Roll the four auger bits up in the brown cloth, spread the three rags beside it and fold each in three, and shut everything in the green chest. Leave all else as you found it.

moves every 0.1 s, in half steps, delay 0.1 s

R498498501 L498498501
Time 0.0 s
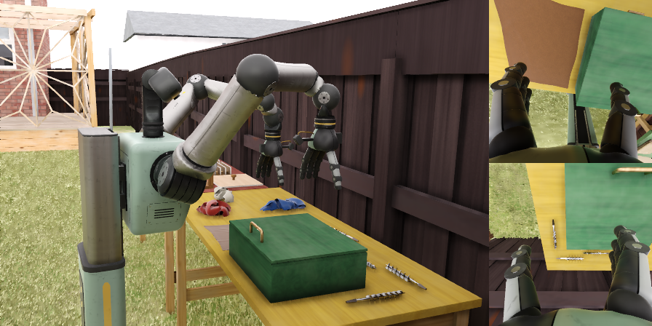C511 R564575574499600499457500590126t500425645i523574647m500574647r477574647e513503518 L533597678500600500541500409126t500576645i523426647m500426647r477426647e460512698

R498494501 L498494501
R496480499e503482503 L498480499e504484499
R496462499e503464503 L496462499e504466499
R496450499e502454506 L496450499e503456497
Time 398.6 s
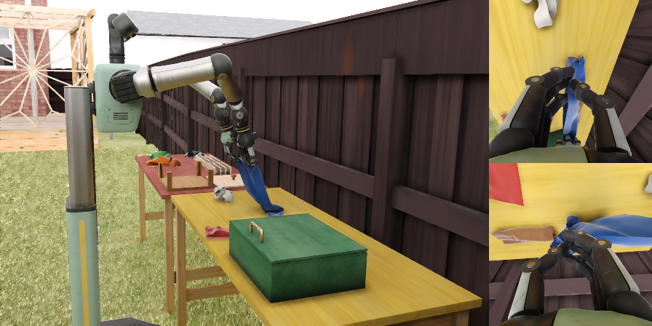C511 R511601765524597510465499594000t500489644i523498645m500507648r477498645e480493695 L495602807532594512588465532000t500507646i523497646m500490649r477501646e424497843

R461534483499500504500 L461532485499500502500
R465530486499500504500 L465530486
R479518491 L477518492
L489506497
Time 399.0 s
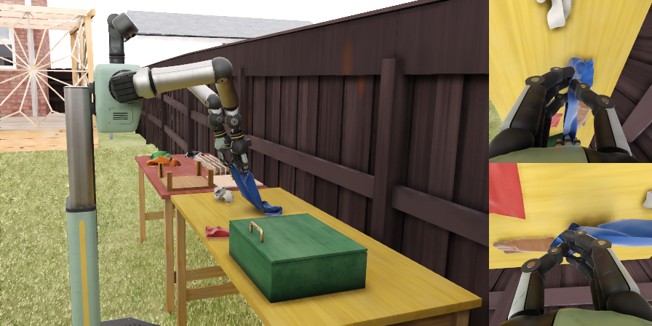C511 R504608762521597509465498594000t500489644i523498645m500507648r477498645e481497693 L488608804531594512588467533000t500507646i523497646m500490649r477501646e424500844

R498498499
hold
hold
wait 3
R502490501498498501500 L504488501500498500500
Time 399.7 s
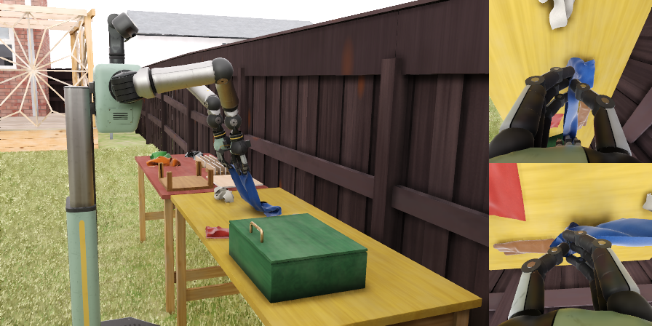C511 R504608762521597509465498594000t500489644i523498645m500507648r477498645e481497693 L488608804531594512588467533000t500507646i523497646m500490649r477501646e424500844

R507482504498494499500 L511480503
R512476507499492498500 L514476507498496501500
R514474507499492498500 L514474507
R517470508497492497500 L515472509499496498500
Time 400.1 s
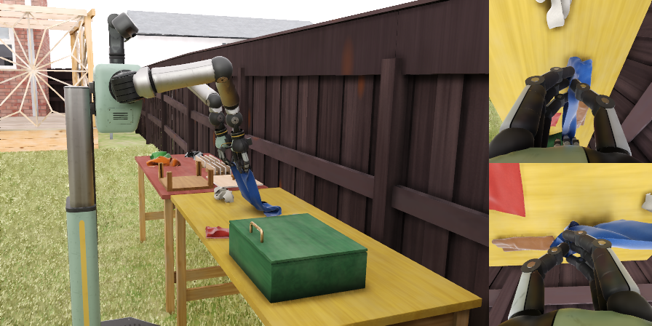C511 R507604763521597509461500592000t500489644i523498645m500507648r477498645e480494694 L491604805531594511588467535000t500507646i523497646m500490649r477501646e424498844

R517468508497490497500e492480519 L517470508499494498500
R517468510498490499500 L519466509498494501500
R519466509497490497500 L521464509498494501500
R521464509497488497500 L521462511498494499500
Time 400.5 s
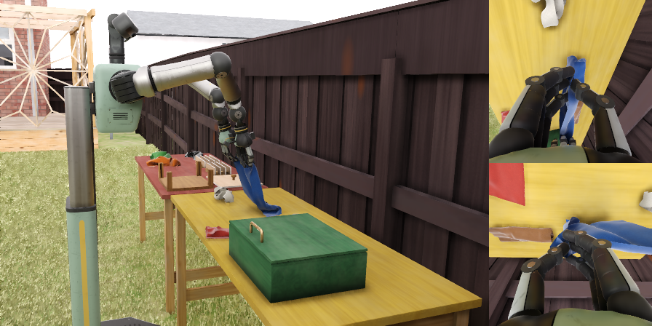C511 R511598766522597509455502589000t500489644i523498645m500507648r477498645e478490696 L495597808531594512586467539000t500507646i523497646m500490649r477501646e423495843

R523460508497488497500 L521462509498494499500
R523460510497488497500 L523460510498494501500
R523460510497488497500 L523458510498494501500e505482486
R523458510497488497500 L523460510498494499500e505482486
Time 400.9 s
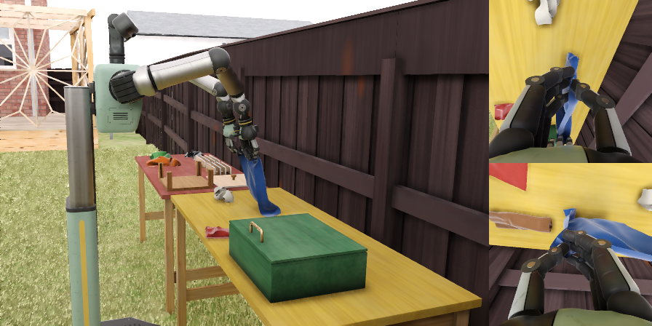C511 R516590768523597509446505584000t500489644i523498645m500507648r477498645e477486698 L501589810530595511584468543000t500507646i523497646m500490649r477501646e423491842

R523458510497486497500 L526458512498494499500
R523458510497486497500 L526456512498494499500
R525456510497486497500 L524456512498494499500
R526456512495486497500 L524456512498492501500
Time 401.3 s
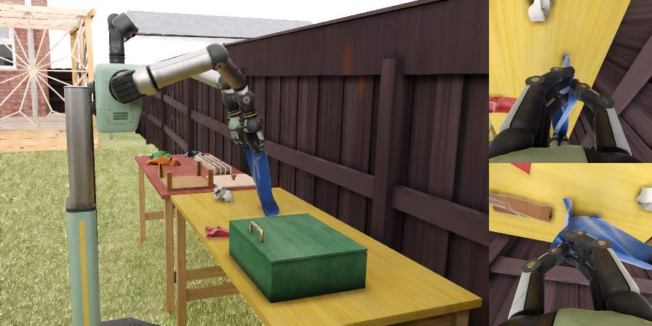C511 R522581771525596509438508578000t500489644i523498645m500507648r477498645e475482701 L507581812530595511582468547000t500507646i523497646m500490649r477501646e423488840

R526456512495486497500 L526456512498492501500
R526456512497488497500 L526458512498494499500
R523458510497488497500e493500520 L526456512499494498500
R523458508497486495500e493502522 L523456510499494498500
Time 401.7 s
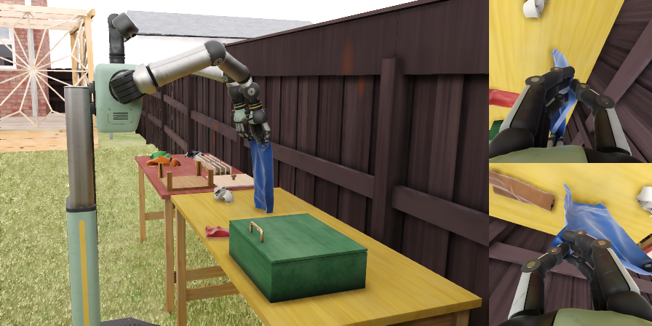C511 R528572774525596509431511572000t500489644i523498645m500507648r477498645e473479705 L513572816530595511580469552000t500507646i523497646m500490649r477501646e425485836

R523458510497486495500 L523456510498492499500
R523458510497488497500 L522460513498492501500
R521460509497488497500 L521460511498494501500
R511464503497488497500 L514462507498494499500
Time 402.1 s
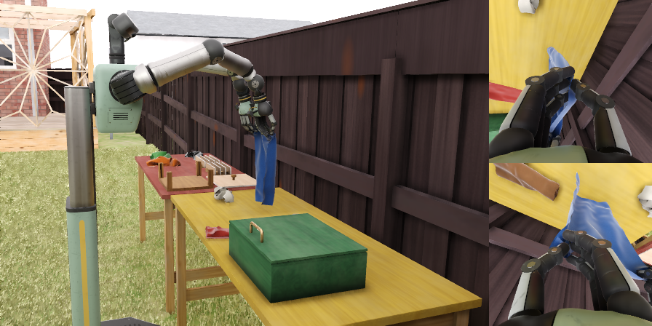C511 R534563776527596510425515564000t500489644i523498645m500507648r477498645e470477710 L518563818529595511577470556000t500507646i523497646m500490649r477500646e427483831

R502466499497490497500 L502464501
R498466499497490497500e498500507 L496466499500494500500
R495466497497490497500 L496466499500494500500
R497472495498490499500 L498470499498494499500
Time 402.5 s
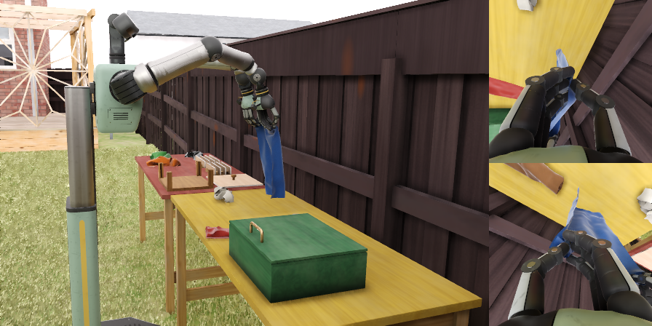C511 R535556777528595510420518557001t500489644i523498645m500507649r477498645e469475710 L520556819529595511575470560000t500507646i523497646m500490649r477500646e426479829

R497474497498492499500 L497474497
R498476499498494499500 L498476499498496501500
R498478499498494499500 L496478501
L496488499500498500500
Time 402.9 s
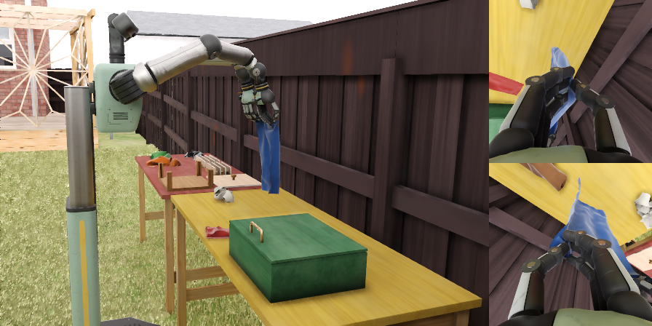C511 R535551777529595510417519552000t500489644i523498645m500507649r477498645e468472710 L520550819529595510573471562000t500507646i523497646m500490649r477500646e426477828

R497496497
L498498499
hold
hold
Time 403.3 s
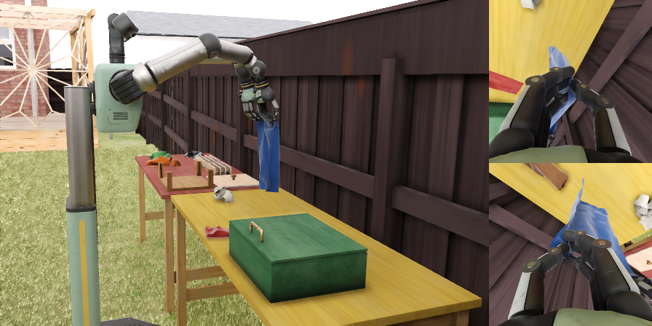C511 R535550777529595510416520551001t500489644i523498645m500507649r477498645e467472710 L520549819529595511572471563000t500507646i523497646m500490649r477500646e426477828

hold
hold
hold
hold
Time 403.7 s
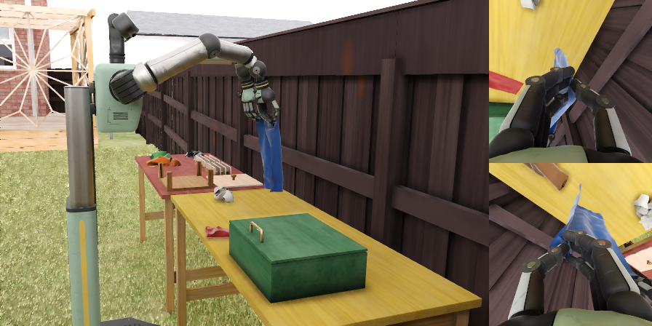C511 R535550777529595510416520551001t500489644i523498645m500507649r477498645e467472710 L520550819529595511572471563000t500507646i523497646m500490649r477500646e426477828

L496498499
hold
hold
hold
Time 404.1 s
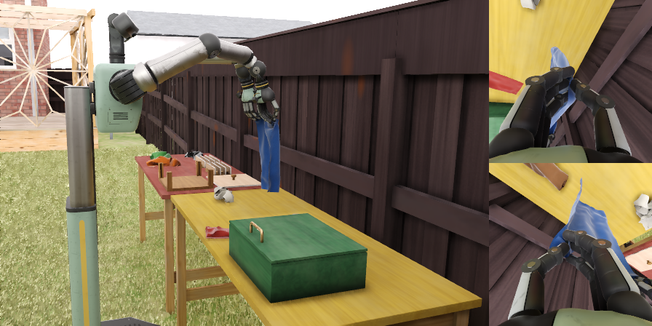C511 R535550777529595510416520551001t500489644i523498645m500507649r477498645e467472710 L520549819529595511572471563000t500507646i523497646m500490649r477500646e426477828

hold
hold
hold
hold
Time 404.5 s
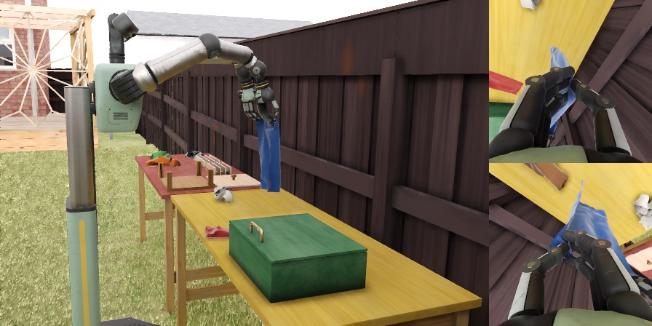C511 R535550777529595510416520551001t500489644i523498645m500507649r477498645e467472710 L520549819529595511572471563000t500507646i523497646m500490649r477500646e426477828

hold
hold
hold
hold
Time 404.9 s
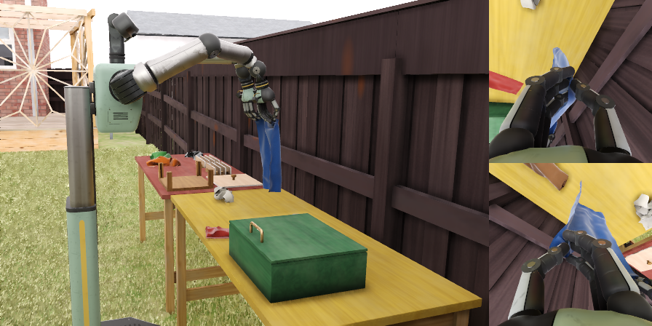C511 R535550777529595510416520551001t500489644i523498645m500508649r477498645e467472710 L520549819529595511572471563000t500507646i523497646m500490649r477500646e426477828

hold
hold
hold
hold
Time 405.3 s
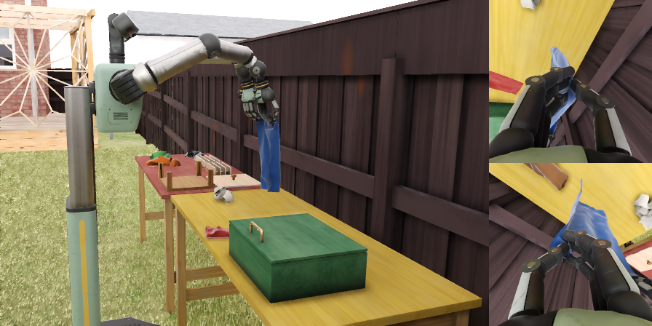C511 R535550777529595510416520551001t500489644i523498645m500507649r477498645e467472710 L520549819529595511572471563000t500507646i523497646m500490649r477500646e426477828

hold
hold
hold
hold
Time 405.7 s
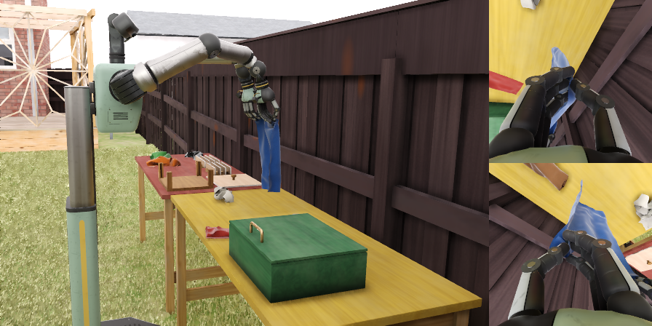C511 R535550777529595510416520551001t500489644i523498645m500507649r477498645e467472710 L520549819529595511572471563000t500507646i523497646m500490649r477500646e426477828

hold
R501500498501500498500 L502500499501500498500
R507502496503500495500 L508504500
R517508495502502493500 L516508500503502495500
R526512497504504493500 L525512500506504490500
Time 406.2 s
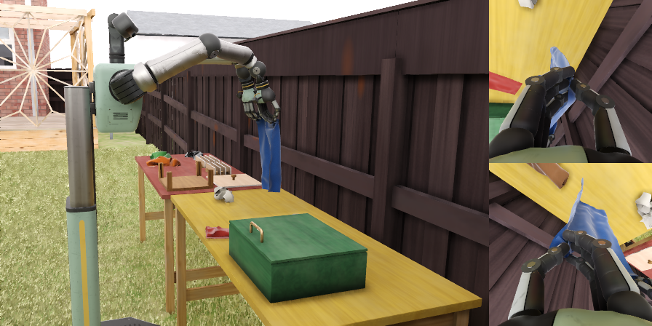C511 R537550777531594511417521552001t500489644i523498645m500508649r477498645e468473709 L522550819530595511572470562000t500507646i523497646m500490649r477500646e427478827

R533514500506504490500 L531514500507504488500
R537514499507504488500 L535516501507506488500
R537516499507504488500 L537514501507506488500
R537514499507506488500 L537514501507504488500
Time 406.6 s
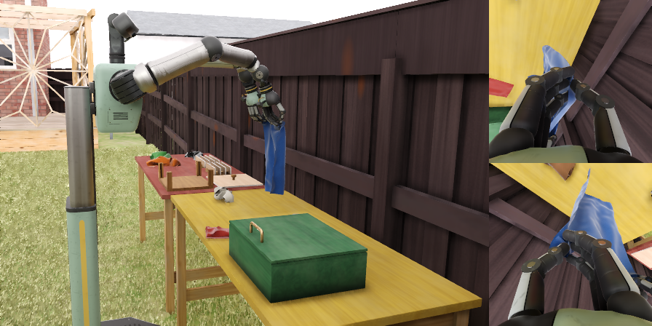C511 R545554777538592514420524555000t500489644i523498645m500508649r477498645e471477708 L530554819538591515572461557000t500507646i523497646m500490649r477500646e429482825

R533512500507506488500 L533514500505504488500
R529512499505504488500 L527512501506504490500
R520508499504502491500 L517508502504504493500
R510508499503502495500 L511506501503502495500
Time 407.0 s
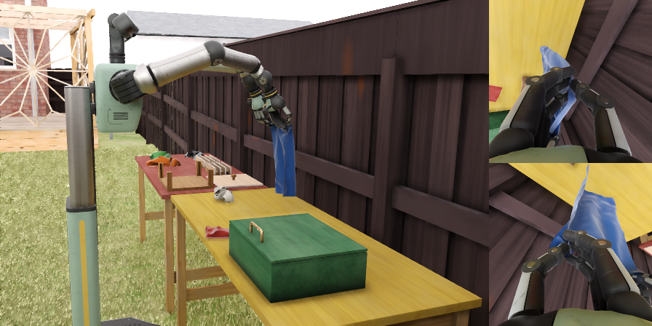C511 R553557777546587517424528559000t500489644i523498645m500507649r477498645e472480707 L537557819545588517570453554000t500507646i523497646m500490649r477500646e432485823

R504520499502504499500e509534512 L504520501501502498500
R501534498501506504500 L500536500500502500500
R491542498500508508500 L490542501499502502500
R479540499500508508500 L477540500499504504500
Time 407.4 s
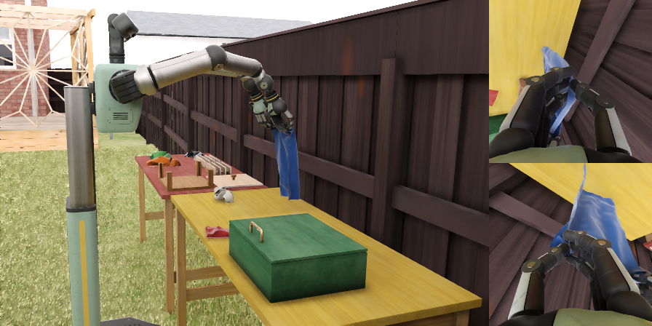C511 R554562777545588516426527562000t500489644i523498645m500508649r477498645e474486709 L539562820546587517571452552000t500507646i523497646m500490649r477500646e433489823

R463536499500508506500 L461536500e492504525
R450530499500508506500 L448530499501502502500
R441528495500508506500 L439526497501504504500
R438526493500508506500 L437524496
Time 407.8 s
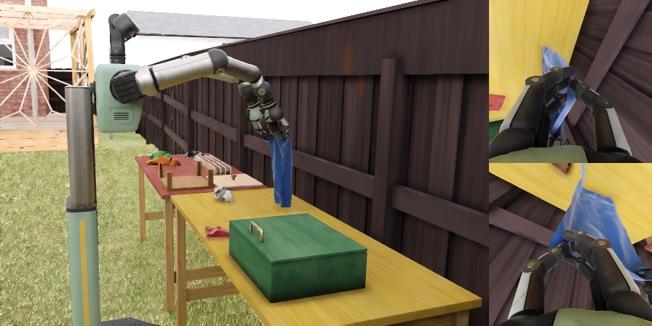C511 R546570778541590513429523566000t500489644i523498645m500507649r477498645e475487707 L531570819544588516573454550000t500507646i523497646m500490649r477500646e428488832

R436528494500508508500 L436528494499502504500
R436532492500508508500 L436532492499504504500
R439536489500506508500 L437536490499504504500
R437542488500506508500e506512492 L435542488499504504500
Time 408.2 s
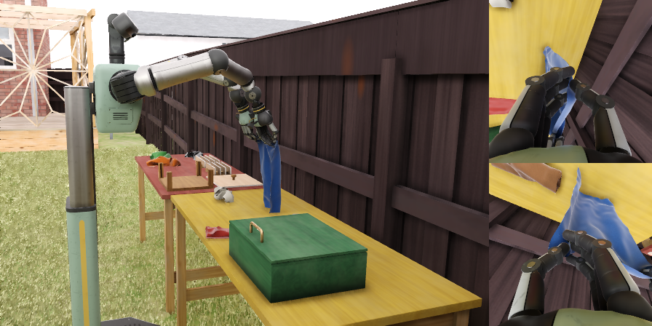C511 R533577776537592511432519571000t500489644i523498645m500507649r477498645e477489703 L517577818542589515576456548000t500507646i523497646m500490649r477500646e423488841

R439546487500508508500e505514495 L439544487
R440550485500508508500 L438550485501502504500
R442552482500508508500 L440552483502504506500
R445552481500508506500 L444552482e497518511
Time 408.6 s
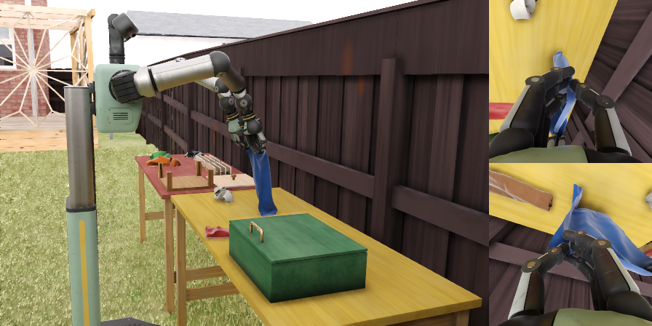C511 R520588774532594510435515574000t500490644i523498645m500507649r477498645e478492700 L504588816540590514578458547000t500507646i523497646m500490649r477500646e420492846

R447556479500508508500 L445554479499502504500e500520508
R444558477500508508500 L444556477499504504500e503526505
R444556477500508508500 L444556477499504504500
R449552480500506506500 L447550481
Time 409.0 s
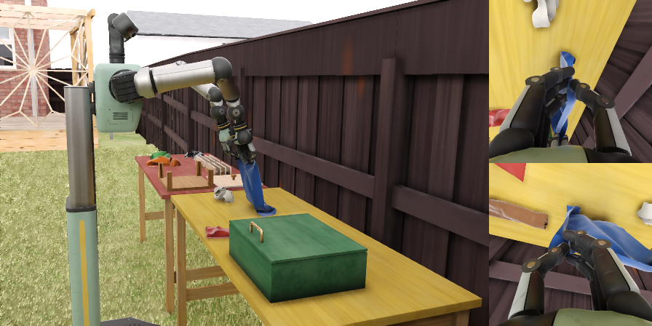C511 R508600770528596508439511578000t500490644i523498645m500507649r477498645e480498698 L493600811538592513580461545000t500507646i523497646m500490649r477500646e420496848

R468532488499504504500 L466532488501502502500
R488510495 L486510495
hold
hold
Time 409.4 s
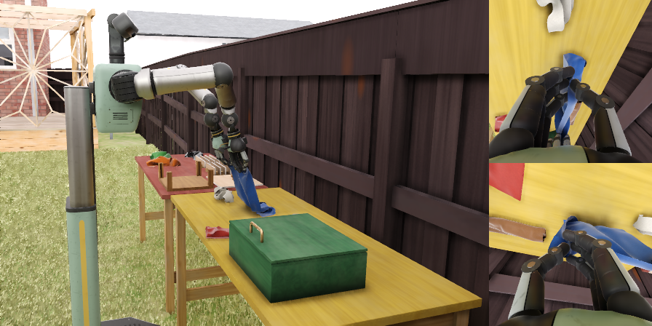C511 R503606768525597507440510580000t500490644i523498645m500507649r477498645e481501698 L487606809537592513581461544000t500507646i523497646m500490649r477500646e420499848

hold
hold
hold
hold
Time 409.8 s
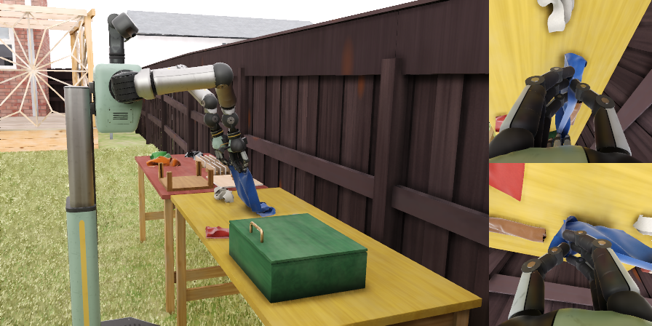C511 R503606768525597507440510580000t500490644i523498645m500507649r477498645e481501698 L487606809537592513581461544000t500507646i523497646m500490649r477500646e420499848

hold
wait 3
R488492495501500502500 L491492496499500502500
R479486491499500504500 L483488492497500505500
R476482488497500505500 L479482489498500507500
